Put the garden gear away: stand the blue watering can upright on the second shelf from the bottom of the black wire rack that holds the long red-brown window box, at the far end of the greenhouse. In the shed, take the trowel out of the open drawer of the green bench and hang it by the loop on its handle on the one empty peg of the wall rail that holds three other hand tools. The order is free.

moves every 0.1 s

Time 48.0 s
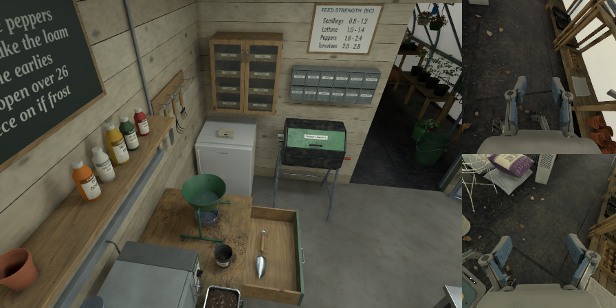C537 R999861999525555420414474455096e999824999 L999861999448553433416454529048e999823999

B569500502
B570500501
B572500501
B573500502
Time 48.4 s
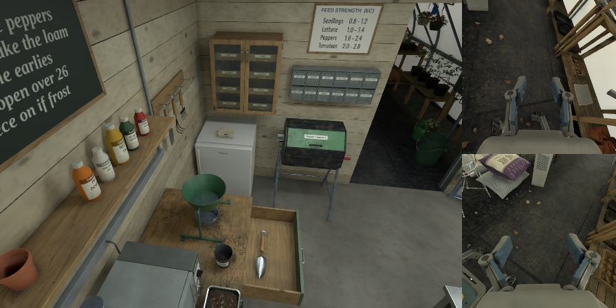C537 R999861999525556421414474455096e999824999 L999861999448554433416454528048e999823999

B574500502
B574500502
B574500501
B572500501
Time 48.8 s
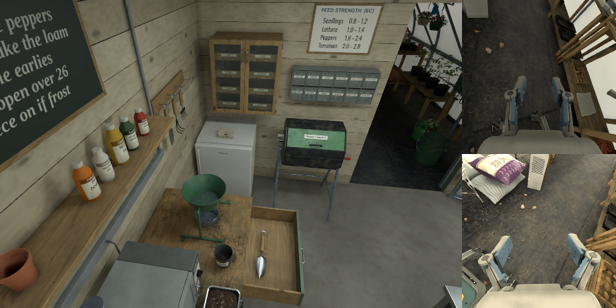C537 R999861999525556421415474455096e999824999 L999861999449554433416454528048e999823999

B571500502
B569500502
B567500501
B563500501
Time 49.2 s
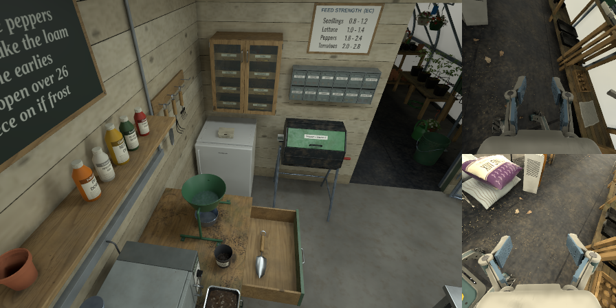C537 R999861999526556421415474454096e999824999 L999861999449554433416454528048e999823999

B560500502
B557500502
B553500501
B548500501
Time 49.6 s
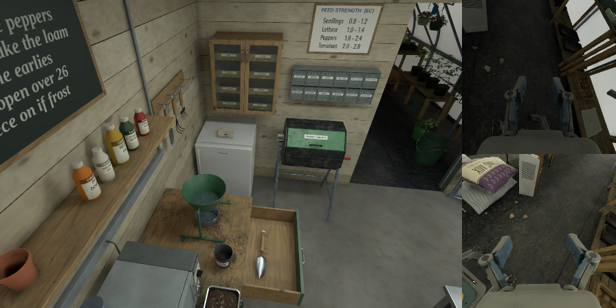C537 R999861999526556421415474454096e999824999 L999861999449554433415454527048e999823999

B543500501
R500498502500500500500 B539500501
B533500500
B527500500
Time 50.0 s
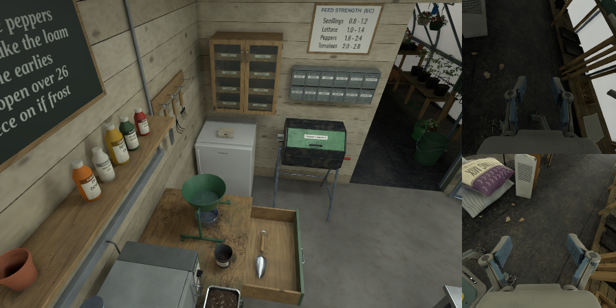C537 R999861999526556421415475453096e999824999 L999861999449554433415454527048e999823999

B521500500
B516500501
B510500501
B505500500
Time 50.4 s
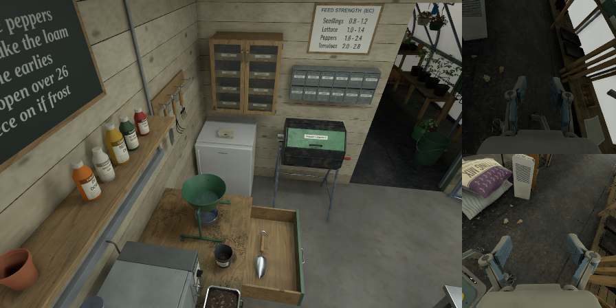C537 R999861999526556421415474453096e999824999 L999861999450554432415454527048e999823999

B505500498
B512500494
B522500490
B531500486
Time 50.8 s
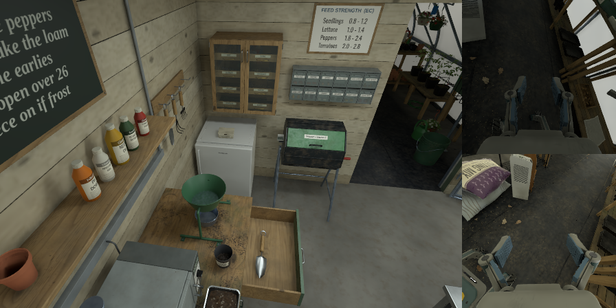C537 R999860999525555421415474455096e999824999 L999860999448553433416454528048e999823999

B539499483
B547499479
B554498476
B560498474
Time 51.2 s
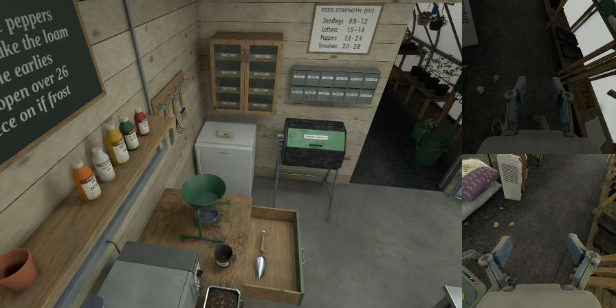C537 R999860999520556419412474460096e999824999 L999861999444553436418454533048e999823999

B564498472
B567498470
B569497469
B570497469
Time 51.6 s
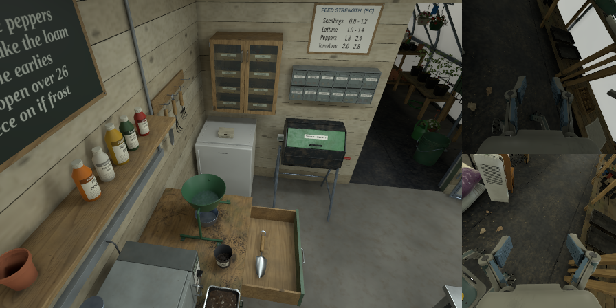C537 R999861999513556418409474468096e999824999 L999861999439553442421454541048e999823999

B569498469
B567498470
B564498472
B560498474
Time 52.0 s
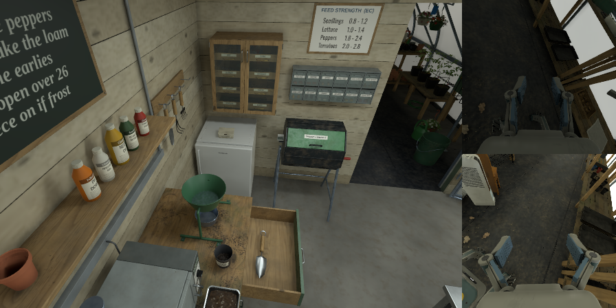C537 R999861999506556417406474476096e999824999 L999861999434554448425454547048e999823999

B555498476
B548499478
B541499482
B533499486
